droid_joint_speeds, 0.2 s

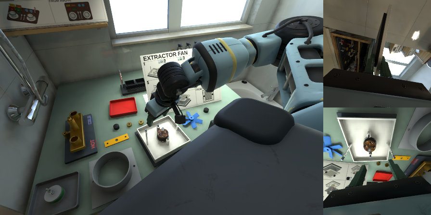R joints 124 63 -123 131 -106 66 65, 397 -275 145, 31 4 -95, -10 100 1, 64. L joints 45 86 -124 109 -115 -79 -110, 210 387 23, 87 -50 0, 1 1 100, 16. Torso joints 506. Base. Head -39 43. Camera 93 -52 556, 57 -46 -69, -63 -78 0

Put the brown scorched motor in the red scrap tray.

[-0.30, 0.16, -0.17, 0.24, -0.81, 0.10, 1.06, 0.42, -0.01, -0.01, -0.01, -0.01, 0.01, 0.00, 0.00, 1.00, 0.003, 0.000, 0.000, 0.00, 0.00, 0.00]
